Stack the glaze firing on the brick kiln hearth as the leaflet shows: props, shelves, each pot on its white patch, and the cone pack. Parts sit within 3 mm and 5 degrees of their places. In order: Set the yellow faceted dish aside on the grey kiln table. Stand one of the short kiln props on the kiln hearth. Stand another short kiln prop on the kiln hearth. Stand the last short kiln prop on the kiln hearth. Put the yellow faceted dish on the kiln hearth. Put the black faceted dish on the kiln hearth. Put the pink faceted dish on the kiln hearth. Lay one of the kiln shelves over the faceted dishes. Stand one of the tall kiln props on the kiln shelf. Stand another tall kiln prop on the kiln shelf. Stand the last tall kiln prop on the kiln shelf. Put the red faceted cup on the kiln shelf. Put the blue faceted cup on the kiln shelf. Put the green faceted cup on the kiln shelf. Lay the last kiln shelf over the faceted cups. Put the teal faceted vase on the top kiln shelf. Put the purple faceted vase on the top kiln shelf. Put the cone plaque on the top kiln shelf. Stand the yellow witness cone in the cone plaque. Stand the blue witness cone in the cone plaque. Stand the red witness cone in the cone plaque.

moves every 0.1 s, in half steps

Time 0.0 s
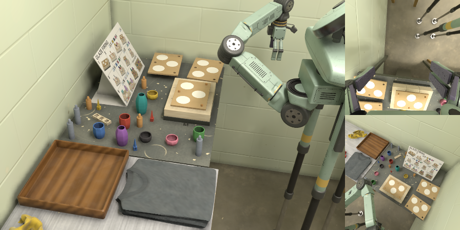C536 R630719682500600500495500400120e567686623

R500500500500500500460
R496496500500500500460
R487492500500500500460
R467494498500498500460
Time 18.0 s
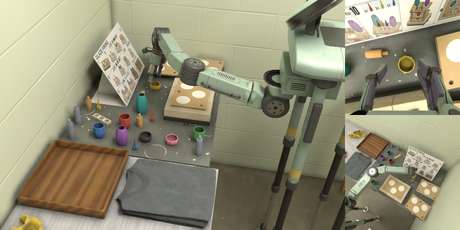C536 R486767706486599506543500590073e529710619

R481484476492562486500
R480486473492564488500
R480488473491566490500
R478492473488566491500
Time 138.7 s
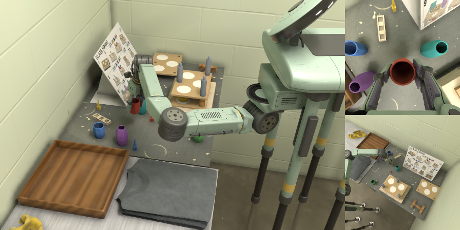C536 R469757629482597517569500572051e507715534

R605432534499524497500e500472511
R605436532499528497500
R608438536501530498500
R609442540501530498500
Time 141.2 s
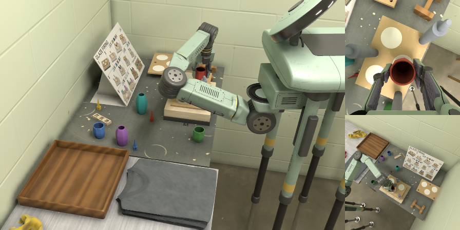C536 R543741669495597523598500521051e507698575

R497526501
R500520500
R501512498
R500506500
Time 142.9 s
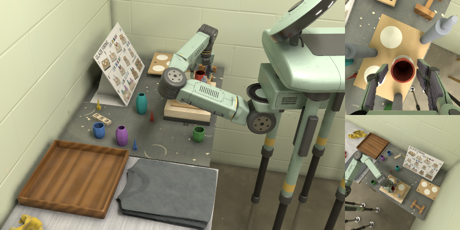C536 R543741669495597523598500521069e507698575

R481436489e506480489
R455446473e499494468
R424460457
R402468443
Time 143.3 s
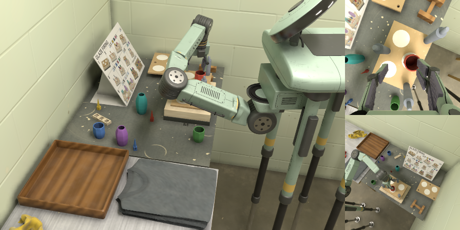C536 R534730664495597524598500521069e507696568

R393482437
R387500435
R386518434500502500500
R387530435e497544433
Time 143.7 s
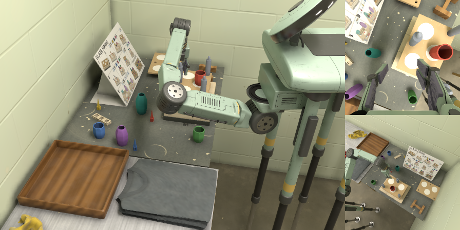C536 R510729650495597524598500521069e506701551

R391536437499502502500e499548440
R393538437
R391536438497502501500
R388532440
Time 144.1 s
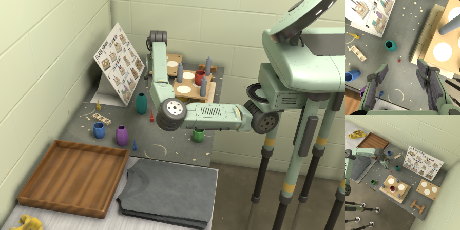C536 R487736636496597524598500519069e506710540

R387530441500502500500
R387528443
R387526443499502502500
R383530442499502502500
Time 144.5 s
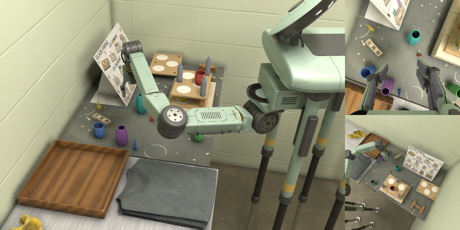C536 R462743624497597523598499517069e506715536

R390536447501502503500
R390542447501502503500
R397546449
R406548455
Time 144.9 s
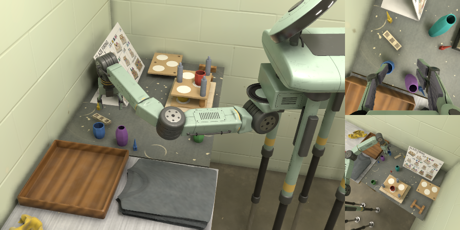C536 R439751612497597524599499515069e505718539

R425550466
R450550479
R474542490
R492530499
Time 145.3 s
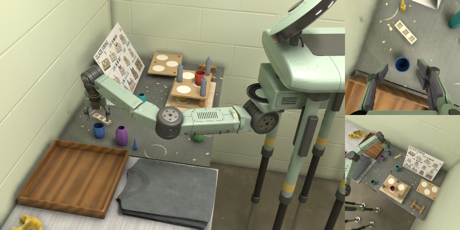C536 R427762606497597524599499515069e504721543

R499518502499500502500
R499510502
hold
hold
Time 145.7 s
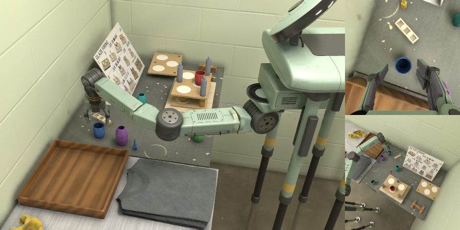C536 R427765606496597524599500515069e504723543

hold
R502510501500500500503
R501522503
R501540503
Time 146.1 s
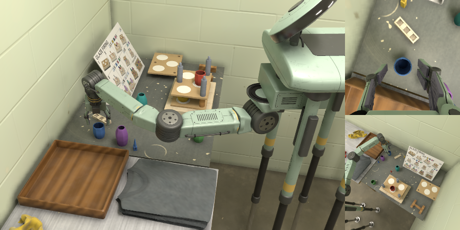C536 R427768606496597524599500515072e504724543

R501550503
R499548502e500534500
R500542500e500530500
R500528500
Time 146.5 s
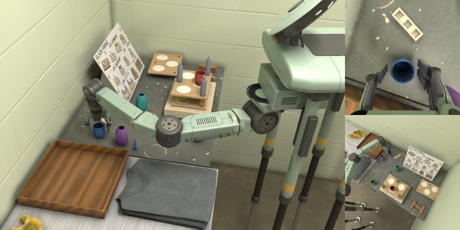C536 R427778606496597524599500515072e504730542

R500516500
R500506500
hold
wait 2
R500500500500500500473
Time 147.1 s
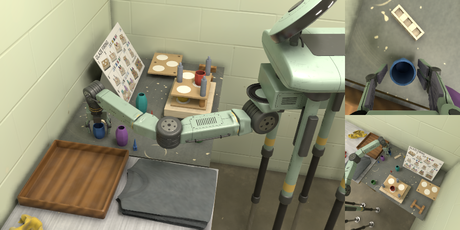C536 R427779606496597524599500515072e504731542

hold
hold
hold
hold
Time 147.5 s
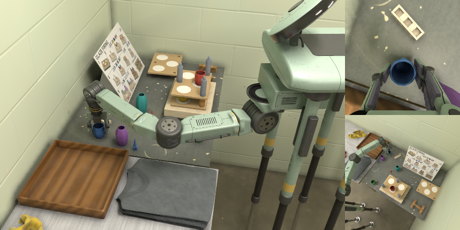C536 R427779606496597524599500515051e504731542

hold
hold
hold
R500492500500500500490
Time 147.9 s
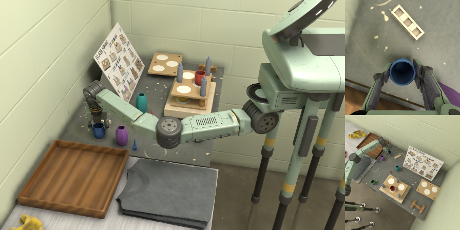C536 R427779606496597524599500515051e504731542

R500480500
R500458500
R502434501
R511412493500496500500
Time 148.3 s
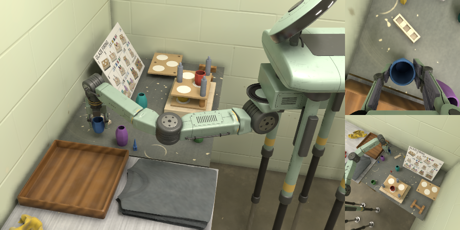C536 R428768606496597524599500516051e504727542

R525398477500492500500
R539394463500486500500
R546398457500482500500
R547408460501482498500
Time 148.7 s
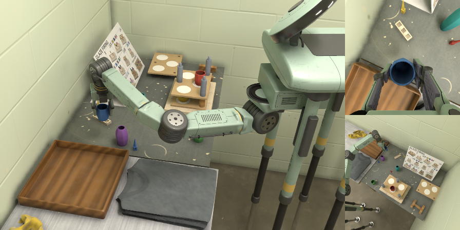C536 R436746599492597523596501526051e507717533

R542424467499486497500
R534444478499490497500
R523466489501492498500
R514482497
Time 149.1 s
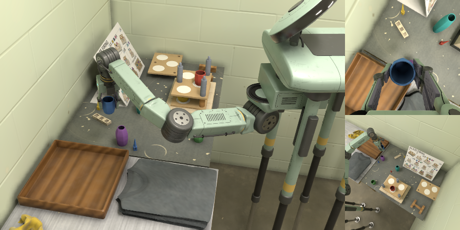C536 R442736595492597523594500533051e511711526

R504494500
hold
R500500500
hold
B497500498
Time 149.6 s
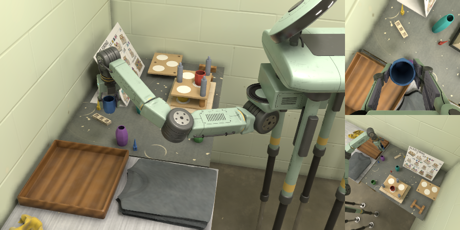C536 R443735595492597523594500534051e511710526

B487498491
B473496481
B459494471
B449493463
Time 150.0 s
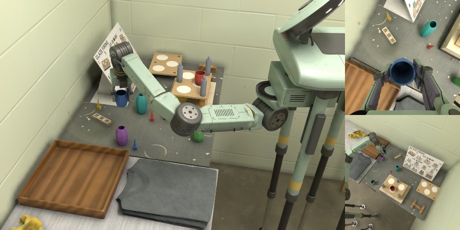C536 R458735611494597524596500527051e519711535

B442492459
B440492457
B441492458
B445493461
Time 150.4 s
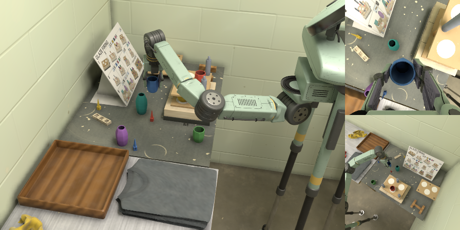C536 R487735636496597524599500516051e541710556

B453493466
B464495473
B478497483
hold
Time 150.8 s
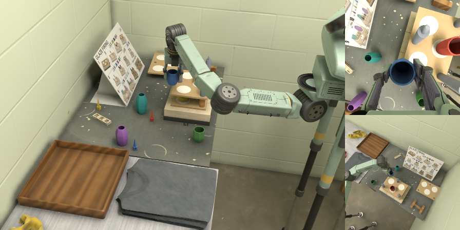C536 R510735652498597524600501508051e557710568

hold
hold
hold
hold
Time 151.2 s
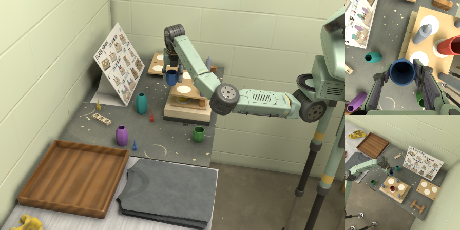C536 R508735652498597524600500508051e556711568

hold
hold
hold
R500498500
R502490501
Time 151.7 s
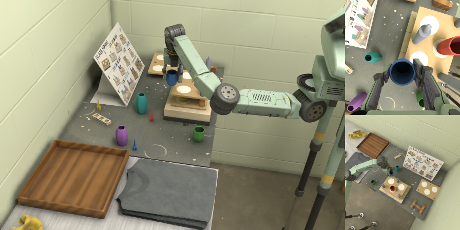C536 R508735652498597524600500508051e557710568

R508482501
R526476505
R545476510500498500500
R558488517500494500500
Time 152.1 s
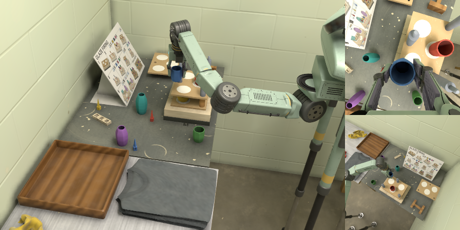C536 R515730654497597524600500510051e557708567

R561506520498492499500
R545524517
R526532510501498498500
R508528503
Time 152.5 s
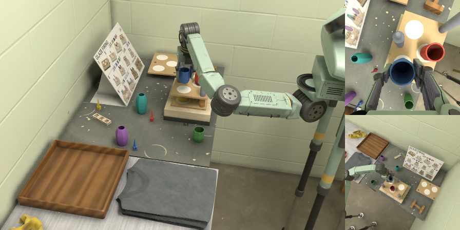C536 R523735656497597524599500513051e557710565

R502520501
R500512500
hold
hold
hold
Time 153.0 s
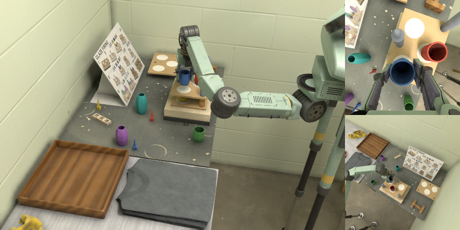C536 R523738656497597524599500513051e557712564

R500506500500502500500
R500514500500504500500
R498524499
R498528499500502500500
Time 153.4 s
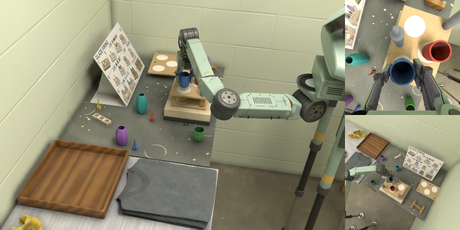C536 R523741656497597524599500511051e557713564

R500526500
R502520501
R502512501
R500508500
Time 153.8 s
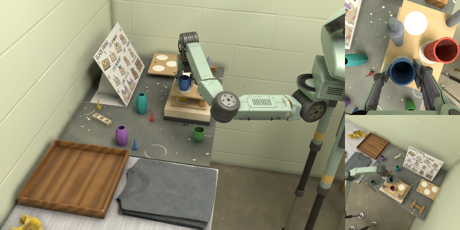C536 R523745657498597524599500511051e557716563

hold
hold
hold
R500500500500500500522
hold
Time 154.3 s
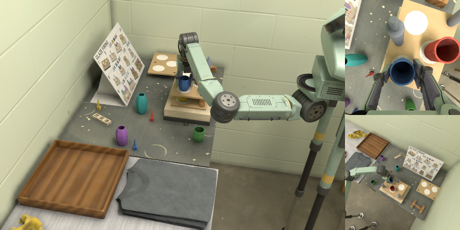C536 R523745656498597524599500511052e557716563

hold
hold
hold
hold
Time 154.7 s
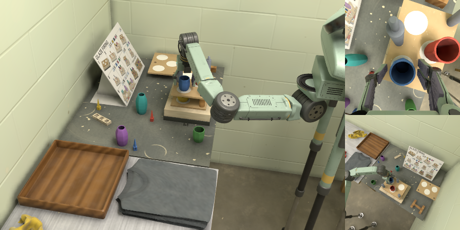C536 R523745656498597524599500511073e557716563

R500494500
R500482500
R500464500
R502446501
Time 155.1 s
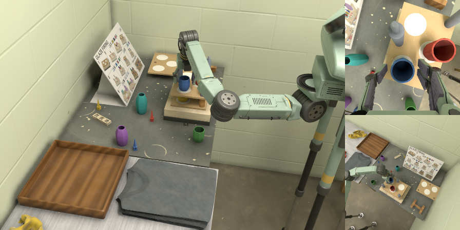C536 R523742656498597524599500511073e557714563

R502440488
R499448468
R497462439e517470453
R497476409e528474423
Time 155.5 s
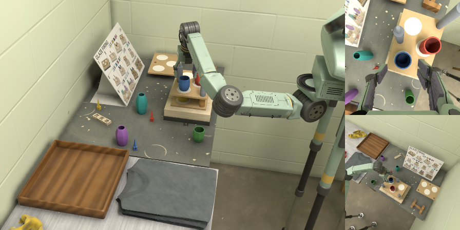C536 R523731650497597524599500511073e559707559

R500494391e531500411
R499510382500498500500e538514403
R508532386e551506395
R523552396498496499500e557516397
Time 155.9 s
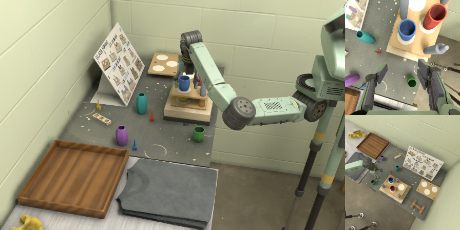C536 R524733626497597525599500512073e568708539

R538568409
R547580424499496497500
R550584433
R549580441501498498500
